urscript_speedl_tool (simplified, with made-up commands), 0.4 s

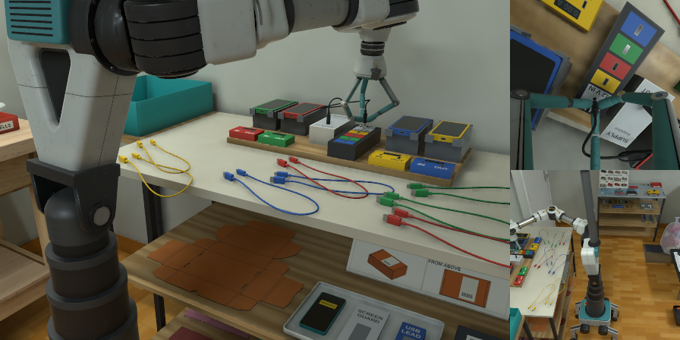R 299 343 1198, 0 100 8, -84 -4 55, 7, tips 0 -11 168, 8 6 167, -7 5 167. Base. Camera 403, 0 36 93, 100 0 0

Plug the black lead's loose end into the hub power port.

speedl(in_tool([0.000, -0.001, 0.001, 0.01, 0.01, 0.00]), a=5)
rq_move(255)
set_thumb([0.000, -0.002, 0.003])
set_index([0.003, 0.001, 0.002])
set_middle([-0.004, 0.002, 0.000])
set_base([0.000, 0.000, 0.000])
